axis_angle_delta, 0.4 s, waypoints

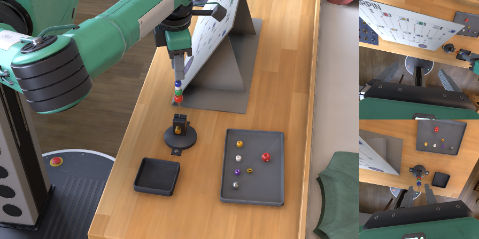R 457 -163 1069, 1 0 -100, 33 -94 0, 30. L 420 80 1219, 0 0 -100, 0 -100 0, 110. Camera 652 -1160 1901, -14 70 -70, 99 16 -3

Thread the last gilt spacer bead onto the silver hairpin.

right position: 2.0 -1.0 4.1; rotation: -0.60 0.75 0.27 0.1
left position: 0.0 0.0 0.0; rotation: -0.37 -0.93 0.00 0.1
